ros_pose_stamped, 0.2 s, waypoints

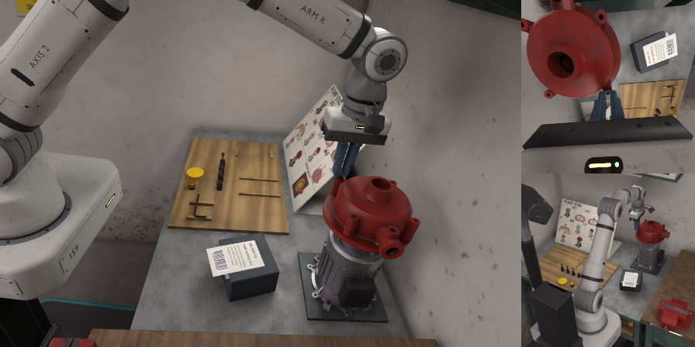R 670 103 295, -1 0 -100, -100 -10 1, 8. Base. Camera 507 -429 637, 1 82 -58, 99 7 11
pose: {position: {x: 0.6703, y: 0.1035, z: 0.2949}, orientation: {x: 0.741, y: -0.672, z: -0.003, w: 0.001}}
gripper: {position: 0.0076}
base: {forward: 0.0000, left: 0.0000, turn_left: 0.000}

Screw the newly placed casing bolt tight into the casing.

pose: {position: {x: 0.6712, y: 0.1030, z: 0.2950}, orientation: {x: 0.724, y: -0.690, z: 0.000, w: 0.003}}
gripper: {position: 0.0136}
base: {forward: -0.0004, left: 0.0000, turn_left: 0.000}
